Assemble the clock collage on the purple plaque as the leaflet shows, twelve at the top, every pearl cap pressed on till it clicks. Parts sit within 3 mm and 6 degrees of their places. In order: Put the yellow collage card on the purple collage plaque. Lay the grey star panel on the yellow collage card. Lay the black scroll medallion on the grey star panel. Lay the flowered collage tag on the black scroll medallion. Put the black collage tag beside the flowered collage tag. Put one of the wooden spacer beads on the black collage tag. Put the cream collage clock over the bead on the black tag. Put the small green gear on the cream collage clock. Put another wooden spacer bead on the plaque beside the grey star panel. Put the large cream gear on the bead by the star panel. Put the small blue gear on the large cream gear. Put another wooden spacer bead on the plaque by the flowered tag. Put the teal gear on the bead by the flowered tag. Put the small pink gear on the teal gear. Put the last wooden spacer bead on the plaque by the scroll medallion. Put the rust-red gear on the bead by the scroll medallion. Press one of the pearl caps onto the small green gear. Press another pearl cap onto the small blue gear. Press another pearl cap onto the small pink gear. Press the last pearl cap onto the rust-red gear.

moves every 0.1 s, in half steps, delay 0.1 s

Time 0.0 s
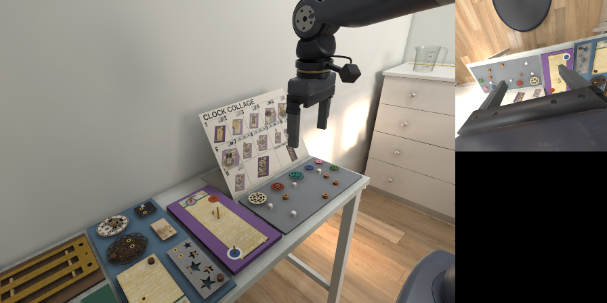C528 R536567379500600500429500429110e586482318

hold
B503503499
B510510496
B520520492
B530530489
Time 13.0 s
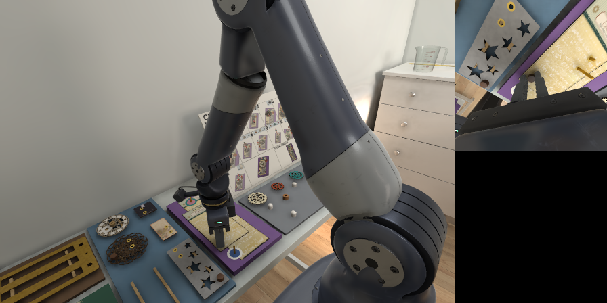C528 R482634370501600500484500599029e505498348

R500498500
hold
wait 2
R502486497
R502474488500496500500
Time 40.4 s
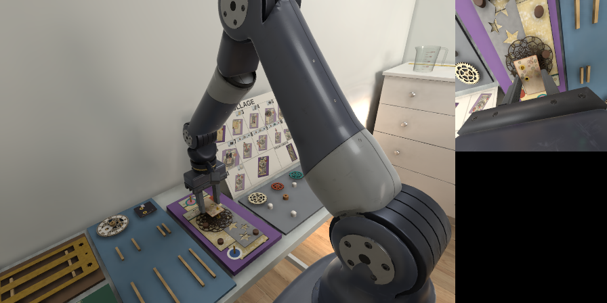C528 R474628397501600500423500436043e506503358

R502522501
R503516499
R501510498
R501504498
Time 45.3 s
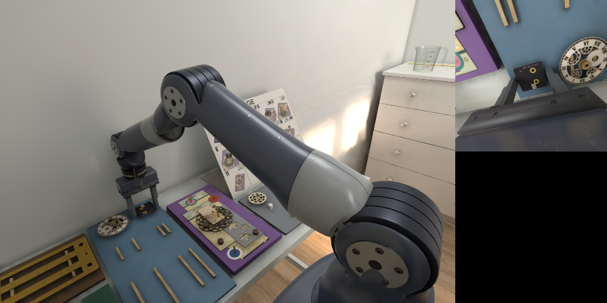C528 R421635409501600499423500436056e478535365

R503498499500500500460
R502498501500500500490
R502498501500500500490
R503500499500500500490
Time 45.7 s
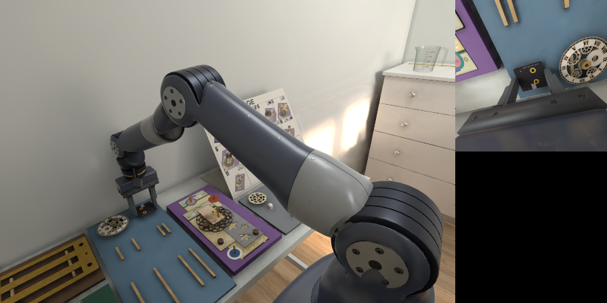C528 R421635410501600499423500436056e478535365

hold
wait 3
R503482499
R505462499
R521444496
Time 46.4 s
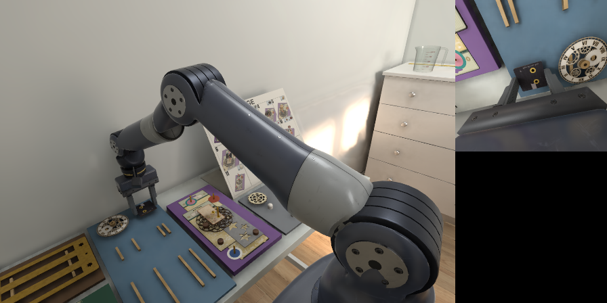C528 R421631409501600499423500436056e479533364

R542440492
R572456486
R599480480
R611492478
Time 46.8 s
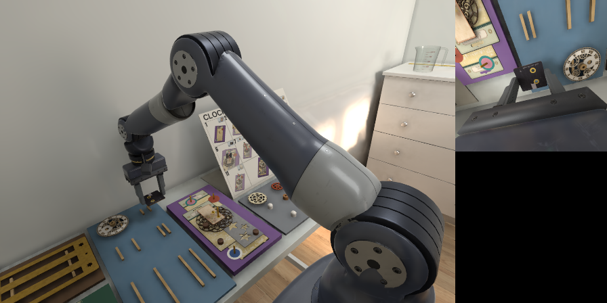C528 R436623406500600499423500436056e489517361

R613494479
R614494478
R614494478
R612494477
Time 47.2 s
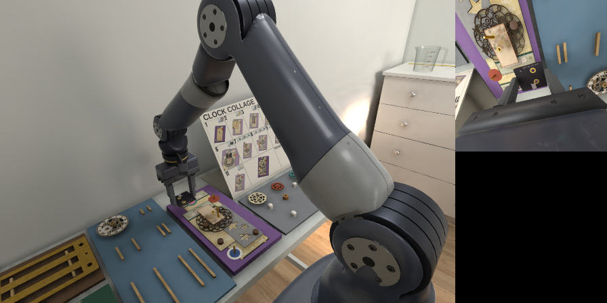C528 R464622401500600499423500436056e502505358

R606496480
R578496485
R552496490
R524498495
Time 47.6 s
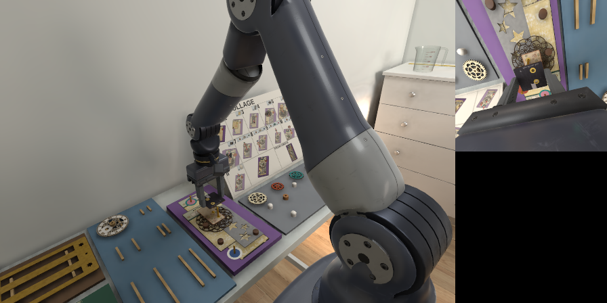C528 R479621398500600499423500436056e511498355

R508500498
hold
hold
hold
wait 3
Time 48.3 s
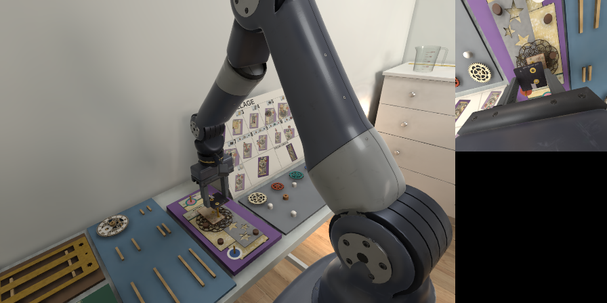C528 R479621397501600499423500436056e511498355

hold
R500504500502500501500
R500508500
R502510501
R502508501
R500508500
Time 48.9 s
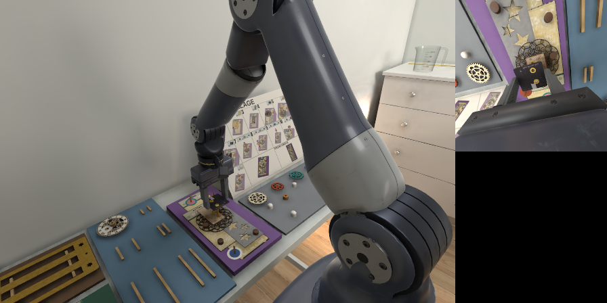C528 R479624398500600500423500436056e511499356

R501510498
R501514498
R503518499
R503524499
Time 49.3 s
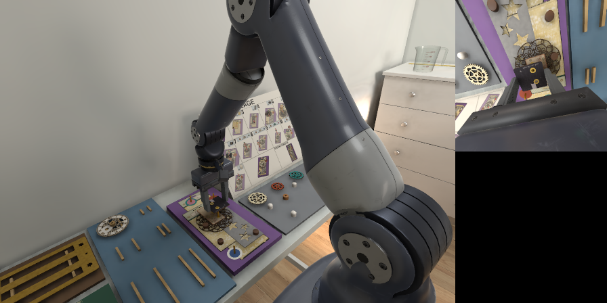C528 R479627398500600500423500436056e509501358

R501526498
R501520498
R502512501
R502508501
